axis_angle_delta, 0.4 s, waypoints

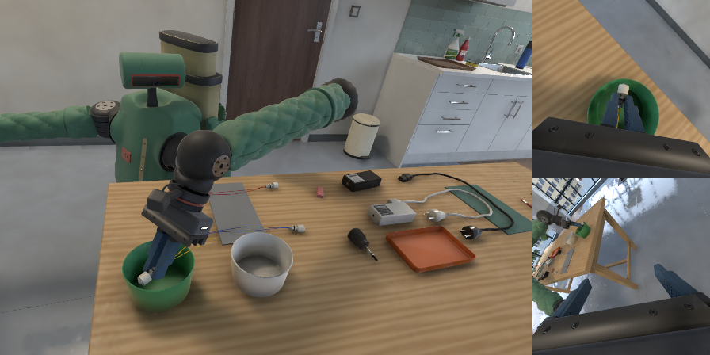R 625 -101 151, 14 84 -52, 82 -39 -42, 110. L 577 621 71, 50 -3 -87, -4 -100 0, 12. Camera 831 936 512, -76 -40 -52, -54 83 14

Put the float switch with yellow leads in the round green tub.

right position: 0.0 0.0 0.0; rotation: 0.70 -0.71 -0.09 0.1
left position: -0.6 0.0 -4.6; rotation: 0.48 0.82 0.30 0.1; gripper: 0.0
